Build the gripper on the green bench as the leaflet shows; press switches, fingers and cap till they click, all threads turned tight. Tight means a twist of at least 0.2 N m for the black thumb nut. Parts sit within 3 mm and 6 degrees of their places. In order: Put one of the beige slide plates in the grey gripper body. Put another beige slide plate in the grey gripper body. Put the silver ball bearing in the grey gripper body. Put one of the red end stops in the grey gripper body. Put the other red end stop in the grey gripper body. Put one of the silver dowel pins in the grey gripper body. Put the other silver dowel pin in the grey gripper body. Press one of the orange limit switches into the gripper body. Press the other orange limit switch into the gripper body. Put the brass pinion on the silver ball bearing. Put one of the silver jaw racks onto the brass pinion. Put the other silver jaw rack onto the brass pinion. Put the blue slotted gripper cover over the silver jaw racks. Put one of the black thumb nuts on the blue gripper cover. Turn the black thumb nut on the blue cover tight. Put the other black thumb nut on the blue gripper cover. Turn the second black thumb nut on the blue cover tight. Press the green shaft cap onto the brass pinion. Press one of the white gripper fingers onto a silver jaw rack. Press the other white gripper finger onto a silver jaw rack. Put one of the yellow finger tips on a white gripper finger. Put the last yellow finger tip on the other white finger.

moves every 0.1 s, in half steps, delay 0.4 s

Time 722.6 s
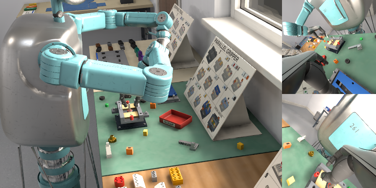C525 R477665582495600500401495485012t515528625i515566625m506544574e501619520 L508660657500600500519500598068t516510624i515397625m506456574e450612704

hold
R503496496500504500500 L500500498500502500500t500490502i500505502
R510490489500514498500 L501502494500504500500t500488502i500511502
R517486482500524498500 L501502492500506500500t500488501i500511501
R522484475500530500500 L501502490498508500500t501491500i500512500
R524484473500534500500 L502504488498510500500i500511500
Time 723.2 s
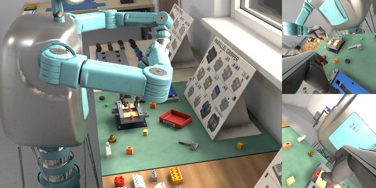C525 R477665582495600500401495485012t515528625i515566625m506544574e501619519 L508660657500600500519500598072t515512623i515394624m506456574e451612704

R524484473500536498500 L502506486498510500500t500497499i500512500
R524484471500536498500 L502508484500512500500t500498498i500512500
R526486471500536498500e487484444 L502510484500514500500t500492499i500511500
R526488471498536500500 L502512482498514502500t500490500i500512500
R526488471498538500500 L502512482498514502500t500489500i500512500
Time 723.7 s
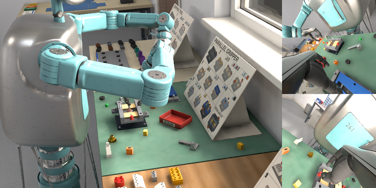C525 R483661576496600501401496510012t515528625i515566625m506544574e500617506 L508661655500600499526501597046t516496626i515413626m506456574e453613702

R524490473500538498500 L502512482498514502500t500489500i500505500
R524492473500536498500 L502512482498514500500t500490500i500506500
R524492471498536500500 L502514482498514500500t500490500i500503500
R526494471498536500500 L504516482500514500500t500500499
R526498473498536498500 L502516482500514502500t500496499i501507499m500500499
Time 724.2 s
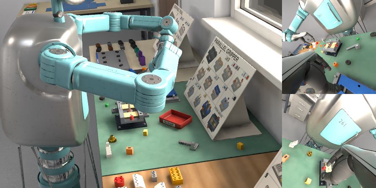C525 R489657569498600502410497544012t515528625i515566625m506544574e496614491 L509664650499600497538503593027t515485625i515431626m506456574e458614698

R524500473498536498500 L502516482498514502500t500496500i500501500m500500501
R524502473498536500500e473490460 L502516482498514502500t500496500
R524508473500536500500e473490462 L502518482498514500500t499496500i499497500m500500501
R519516476500530500500 L502520482500514500500
R514524484498520500500 L502522484500512502500
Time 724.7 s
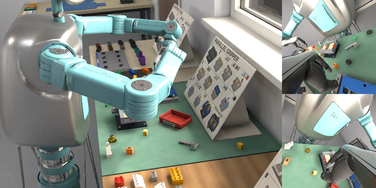C525 R496656561500600501430499571012t515528625i515566625m506544574e489612480 L510668645498600496550504587015t515477624i516437625m506456574e462617693

R509522491498512500500 L504520484498512502500t500499500
L504520488498510500500
L501520490500508500500
L501520490500508500500
L501518494e508500489
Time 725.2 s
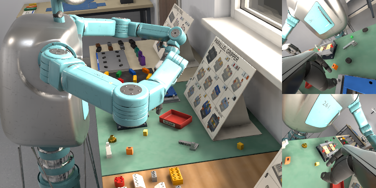C525 R501660555500600500451500587012t515528625i515566625m506544574e484612473 L510673641496600495560506580011t515472624i515435625m507456575e467620687

L501514496500502500500
L500508498
hold
hold
hold
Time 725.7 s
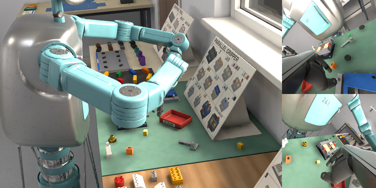C525 R501660555500600500452500588012t515528625i515566625m506544574e484612473 L511678638496600495565507576011t515472624i515435625m507456575e469621684

L500516502
L500530502
L500532500
L500524500
L500514500
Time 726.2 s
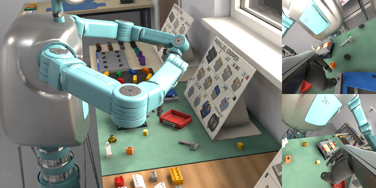C525 R501660555500600500452500588012t515528625i515566625m506544574e484612473 L511680638496600495565507576011t515472624i515435625m507456575e469622683

hold
hold
L500500500
Lt500498500i500502500
Lt500496500i500504500
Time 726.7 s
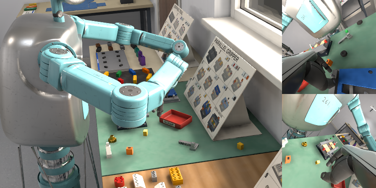C525 R501660555500600500452500587012t515528625i515566625m506544574e484612473 L511685638496600495565507575011t515472624i515435625m507456575e469624682

Li500504500
Lt500496500i500504500
Lt500497500i500504500
Lt500497500i500504500
Lt500497500i501505500
Lt500497500i501505500
Lt500496500i501505500
Lt500499500i500502500
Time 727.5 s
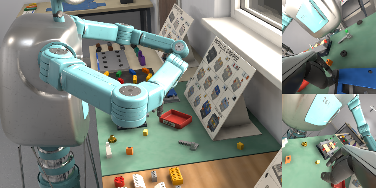C525 R501660555500600500452500587012t515528625i515566625m506544574e484612473 L511685638496600495565507575003t515466624i516441625m507456575e469624682

Lt500496499i500505498m500500498
Lt501493497i501508496m500500497
L500498500i501507497m500500497
L500484500t501491498i501508498m500500497
L500468500m500500497
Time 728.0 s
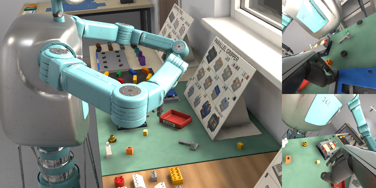C525 R501660555500600500452500587012t515528625i515566625m506544574e484612473 L511685638496600495565507575000t515464625i516444626m506456575e469624682

L500460500t501492498m500500497
L500462500m500500497
L500476500
L500490498m500500497
hold
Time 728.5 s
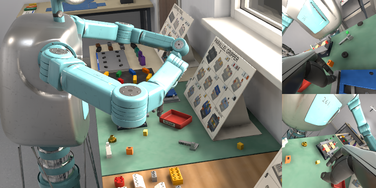C525 R501660555500600500452500587012t515528625i515566625m506544574e484612473 L511681638496600495565507575000t515463624i516445626m507456570e468622683

Lm500500497
L498498500500502500500
L489480494500506500500m500499497
L476460487500510500500e498480514
L455452474500518502500e496476518
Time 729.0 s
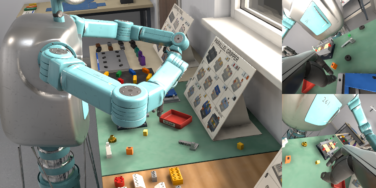C525 R501660555500600500452500588012t515528625i515566625m506544574e484612473 L511677638496600495565507576000t515463624i516445626m507456566e469621684

L436454463500528502500
L423460458500534502500
L417470455500534502500
L417478453500534502500
L417484453499536504500e510498487
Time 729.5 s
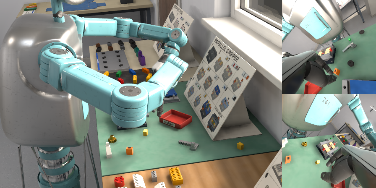C525 R501660555500600500452500587012t515528625i515566625m506544574e484612473 L503669634495600495573507568000t515463624i516445626m507455563e468617687

L417492453499536504500e513500481
L417498453500534502500e515508476
L421510455500534502500e516516470
L429520458500530502500e517520466
L449530471500522502500
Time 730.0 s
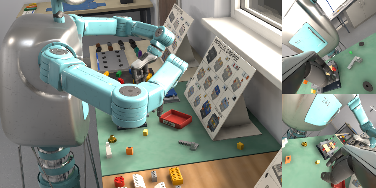C525 R501660555500600500452500588012t515528625i515566625m506544574e484612473 L482662622493600498591508541000t515463624i516445626m507455563e469616685

L472532484500512502500
L489520494
hold
hold
L500506500
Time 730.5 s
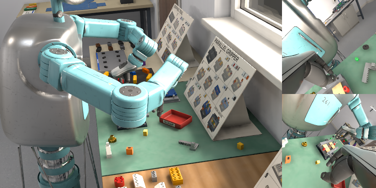C525 R501660555500600500452500587012t515528625i515566625m506544574e484612473 L464667612492600500598508517000t515463624i516445626m507455563e472621678

L502510500
L502510500
L500508500
L498508500
L500508500
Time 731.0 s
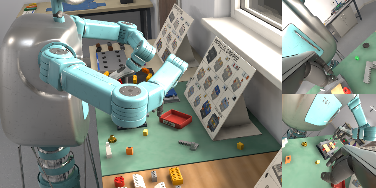C525 R501660555500600500452500587012t515528625i515566625m506544574e484612473 L463669612491600500598509516000t515463624i516445626m507455563e472623678

L500506500
hold
hold
hold
L500504500
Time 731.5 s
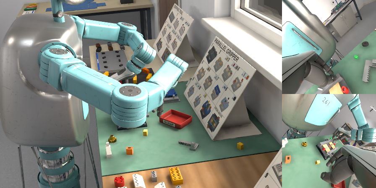C525 R501660555500600500452500588012t515528625i515566625m506544574e484612473 L463671612491600500598509516000t515463624i516445626m507455563e471624678

L500510500
L500510500
L500508500
hold
hold
hold
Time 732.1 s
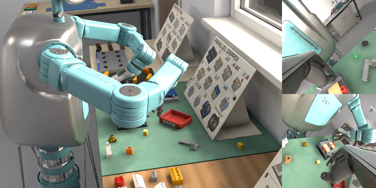C525 R501660555500600500452500588012t515528625i515566625m506544574e484612473 L463673612491600500598509516000t515463624i516445626m507455563e471624678

Lt501496499i501504499
Lt500499500i500501500
Lt500501500i500499500
Lt500502500i500499500
Lt500502500i500498500
Lt500503500i499497500
Lt500507500i499491499m500501504
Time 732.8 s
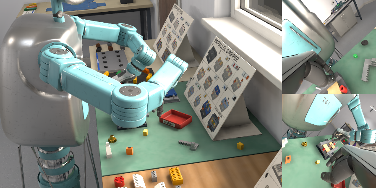C525 R501660555500600500452500587012t515528625i515566625m506544574e484612473 L463673612491600500598509516000t515464625i516444626m507455563e471625678

Lt500505500i499493499
Lm500501508
Lm500500505
L500492500m500500504
L500476500m500500502
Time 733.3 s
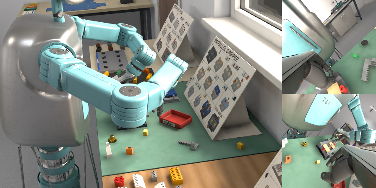C525 R501660555500600500452500587012t515528625i515566625m506544574e484612473 L463673612491600500598509516007t515469625i515439626m507456565e471625678

L500464500m499500502
L500458500m499500502
L500466500m500500502
L500484500m500500502
hold
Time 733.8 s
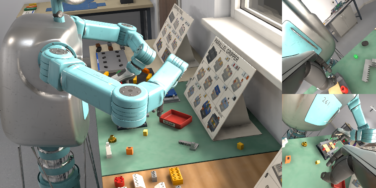C525 R501660555500600500452500587012t515528625i515566625m506544574e484612473 L463670612491600500598509516010t515471624i515436625m507456571e472623678

hold
L513482506500496500500t500501500i500499500e503482504
L528466514500490500500
L553468525500482500500
R500500500 L574482536500476500500
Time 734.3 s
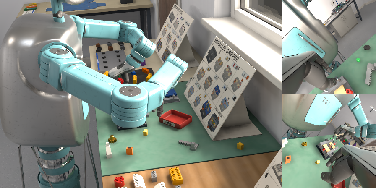C525 R501660555500600500452500588012t515528625i515566625m506544574e484612473 L463665612491600500598509516010t515471624i515435625m506457574e472621678

L587494544500472498500
L591504544500468498500e490488517
L591512544500468498500e495490509
L591518544500470498500e500496502
L589524544500470498500e505502493
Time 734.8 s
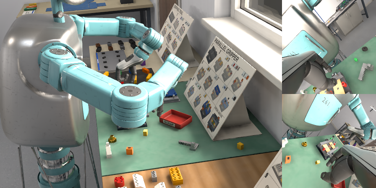C525 R501660555500600500452500587012t515528625i515566625m506544574e484612473 L476659618491600499595509530012t515472625i515435625m506456574e471616683

L589530542500470498500e508504485
L587536542501470496500
L584542539501472496500
L576548536502474498500
L565552531502478498500
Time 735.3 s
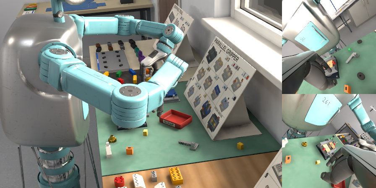C525 R501660555500600500452500588012t515528625i515566625m506544574e484612473 L501663630492600496582509556012t515472625i515435625m506456574e471615683

L544550520503486496500
L525544509503492496500
L510526503
hold
L500502500
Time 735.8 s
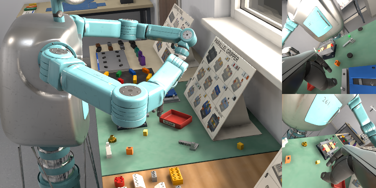C525 R501660555500600500452500588012t515528625i515566625m506544574e484612473 L520674639494600494567508574012t515472625i515435625m506456574e476619672

L500502500500500500500
hold
hold
L500514498
L500528500
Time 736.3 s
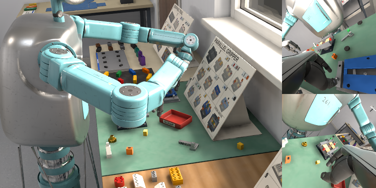C525 R501660555500600500452500587012t515528625i515566625m506544574e484612473 L522679640496600495565507575012t515472625i515435625m506456574e476620670

L500532500
L502524500
L500514500
hold
hold
